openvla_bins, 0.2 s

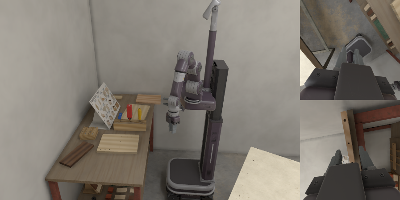R 152 12 2495, -91 -19 38, 1 89 46, 50. L 149 203 1579, -1 89 45, -51 -39 77, 22. Base. Camera 1908, 0 -89 -45

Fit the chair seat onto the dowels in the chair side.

112 124 133 128 128 128 136 128 128 128 128 128 128 60 128 128 128
